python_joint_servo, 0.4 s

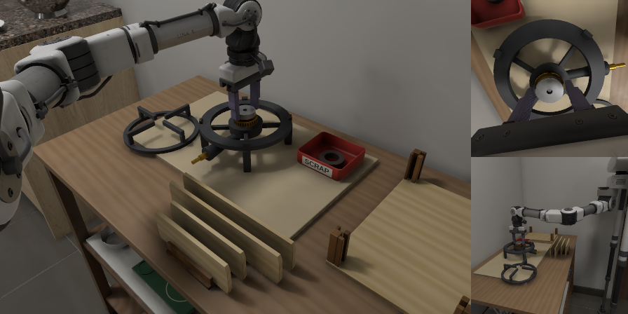R joints -56 80 83 71 -79 -93 -106, 825 215 876, -1 0 -100, -100 -2 1, 58. Torso joints 663. Base. Camera 242 -353 1329, 56 59 -59, 70 -71 -5
arm.servo_j([-0.973, 1.402, 1.456, 1.247, -1.375, -1.630, -1.847])
arm.gripper.move(0.058)
torso.move(0.663)
base.move(0.000, 0.000, 0.000)

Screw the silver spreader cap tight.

arm.servo_j([-0.970, 1.379, 1.426, 1.243, -1.347, -1.648, -2.582])
arm.gripper.move(0.018)
torso.move(0.664)
